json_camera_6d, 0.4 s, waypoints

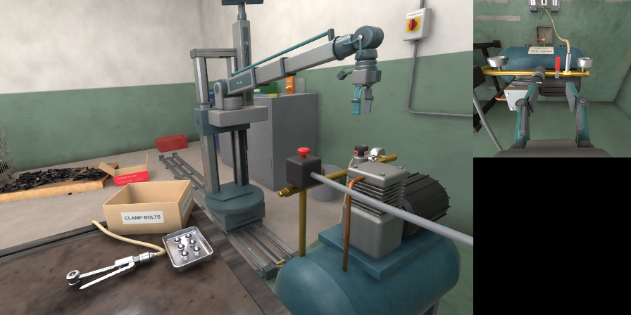R 437 -167 841, 6 96 29, 85 -20 48, 50. Base. Camera 366, -7 -95 -29
{"arm": {"position": [0.437, -0.167, 0.841], "rotation": [-0.519, -0.216, 0.827, 0.852, -0.203, 0.482], "gripper": 0.050}, "base": [0.000, 0.000, 0.000]}

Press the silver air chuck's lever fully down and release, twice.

{"arm": {"position": [0.437, -0.166, 0.840], "rotation": [-0.519, -0.216, 0.827, 0.853, -0.202, 0.482], "gripper": 0.050}, "base": [0.042, 0.001, -0.119]}
